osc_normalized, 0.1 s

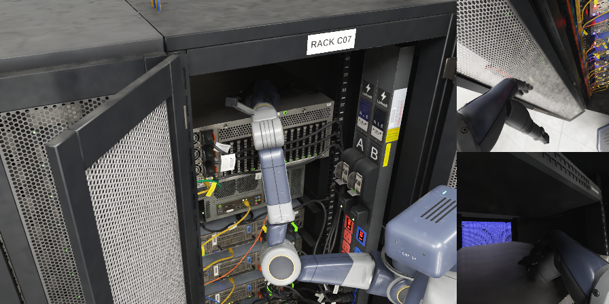R 559 -403 1788, 69 -59 -41, -22 -71 66, 10, tips 11 30 123, 16 65 126, 7 45 63, -10 43 56, -22 42 51. L 327 211 1427, 0 0 -100, -100 0 0, 96, tips 15 12 123, 21 -106 124, 4 -106 125, -13 -107 122, -28 -104 102. Camera 150 646 2252, 35 -79 -50, -92 -39 -3

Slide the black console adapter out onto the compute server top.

[0.000, 0.000, 0.000, 0.000, 0.000, 0.000, 0.67, 0.008, -0.005, 0.002, 0.000, 0.000, 0.000, 0.000, -0.003, 0.019, 0.000, -0.010, 0.013, -0.001, -0.003, 0.010, -0.001, -0.002, 0.001, 0.000, 0.000, 0.000, -1.00, 0.000, 0.000, 0.000, 0.000, 0.000, 0.000, 0.000, 0.000, 0.000, 0.000, 0.000, 0.000, 0.000, 0.000, 0.000]
